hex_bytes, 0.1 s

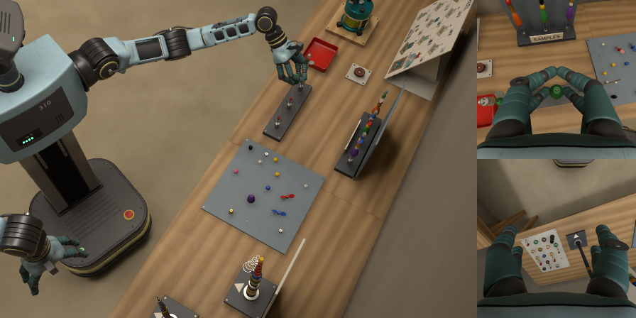R -373 1108 292, 0 100 0, 75 0 66, 112, tips 19 -66 131, 19 66 131, -19 66 131, -19 -66 131. L 256 1252 964, 55 71 -45, -63 0 -77, 0, tips 19 7 130, 19 -6 131, -19 -17 131, -19 18 131. Base. Camera 2239, 4 88 46, 100 -5 0

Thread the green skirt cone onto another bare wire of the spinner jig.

80080080080080080000080080080080080080080080080080080080077C7FF88B800800800FFF800800800800800800800800800800800800800800800
